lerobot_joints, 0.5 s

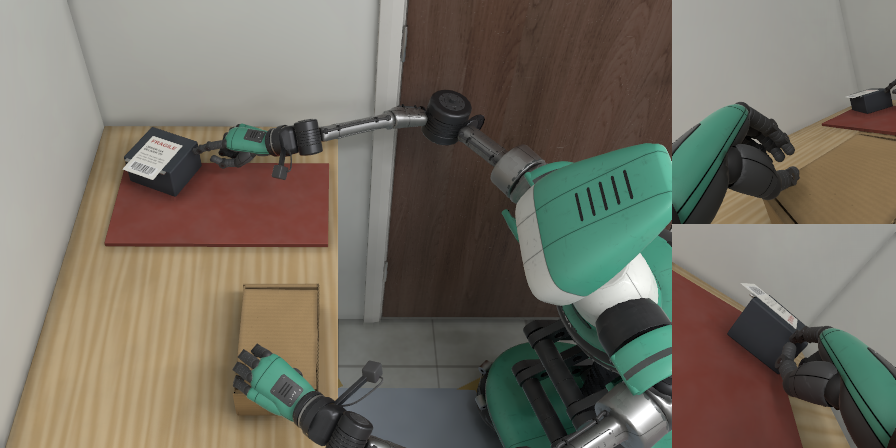R joints 137 69 -98 81 43 -53 58, 782 -529 866, 43 -26 -87, 74 -45 50, 0, tips 32 78 95, 20 118 118, 5 40 64, -10 38 59, -22 37 54. L joints 108 20 -39 57 101 -53 -21, 813 25 946, 17 -72 -67, -61 45 -65, 13, tips 15 -33 125, 21 -61 125, 4 -60 126, -13 -61 122, -28 -63 109. Torso joints 23. Base. Camera 884 691 2024, -19 -64 -75, -96 28 0
{"right_j1.pos": 136.9, "right_j2.pos": 69.3, "right_j3.pos": -97.8, "right_j4.pos": 81.4, "right_j5.pos": 42.9, "right_j6.pos": -52.9, "right_j7.pos": 57.5, "right_grip.pos": 0, "right_thumb_x.pos": 32.4, "right_thumb_y.pos": 78.5, "right_thumb_z.pos": 94.6, "right_index_x.pos": 20.4, "right_index_y.pos": 118.1, "right_index_z.pos": 118.0, "right_middle_x.pos": 5.2, "right_middle_y.pos": 40.1, "right_middle_z.pos": 64.1, "right_ring_x.pos": -9.9, "right_ring_y.pos": 37.7, "right_ring_z.pos": 58.7, "right_little_x.pos": -22.1, "right_little_y.pos": 37.4, "right_little_z.pos": 54.3, "left_j1.pos": 107.8, "left_j2.pos": 20.1, "left_j3.pos": -39.0, "left_j4.pos": 57.1, "left_j5.pos": 100.9, "left_j6.pos": -52.8, "left_j7.pos": -20.8, "left_grip.pos": 13, "left_thumb_x.pos": 14.8, "left_thumb_y.pos": -32.6, "left_thumb_z.pos": 124.7, "left_index_x.pos": 20.9, "left_index_y.pos": -60.7, "left_index_z.pos": 125.4, "left_middle_x.pos": 4.5, "left_middle_y.pos": -60.3, "left_middle_z.pos": 125.8, "left_ring_x.pos": -12.6, "left_ring_y.pos": -61.4, "left_ring_z.pos": 121.6, "left_little_x.pos": -28.0, "left_little_y.pos": -63.1, "left_little_z.pos": 109.4, "t1.pos": 23.0, "forward.pos": 0.0, "left.pos": 0.0, "turn_left.pos": 0.0}

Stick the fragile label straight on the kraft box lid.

{"right_j1.pos": 139.2, "right_j2.pos": 66.4, "right_j3.pos": -95.5, "right_j4.pos": 81.5, "right_j5.pos": 44.0, "right_j6.pos": -58.7, "right_j7.pos": 56.5, "right_grip.pos": 0, "right_thumb_x.pos": 32.3, "right_thumb_y.pos": 78.4, "right_thumb_z.pos": 94.5, "right_index_x.pos": 28.9, "right_index_y.pos": 109.7, "right_index_z.pos": 121.1, "right_middle_x.pos": 5.2, "right_middle_y.pos": 39.2, "right_middle_z.pos": 64.3, "right_ring_x.pos": -9.9, "right_ring_y.pos": 38.0, "right_ring_z.pos": 59.0, "right_little_x.pos": -21.9, "right_little_y.pos": 37.5, "right_little_z.pos": 54.2, "left_j1.pos": 107.8, "left_j2.pos": 20.1, "left_j3.pos": -39.0, "left_j4.pos": 57.0, "left_j5.pos": 100.8, "left_j6.pos": -52.8, "left_j7.pos": -20.9, "left_grip.pos": 13, "left_thumb_x.pos": 14.8, "left_thumb_y.pos": -32.9, "left_thumb_z.pos": 124.6, "left_index_x.pos": 20.9, "left_index_y.pos": -60.3, "left_index_z.pos": 125.6, "left_middle_x.pos": 4.5, "left_middle_y.pos": -60.3, "left_middle_z.pos": 125.8, "left_ring_x.pos": -12.6, "left_ring_y.pos": -61.4, "left_ring_z.pos": 121.7, "left_little_x.pos": -28.0, "left_little_y.pos": -63.1, "left_little_z.pos": 109.4, "t1.pos": 23.2, "forward.pos": -0.2, "left.pos": 0.1, "turn_left.pos": 0.0}
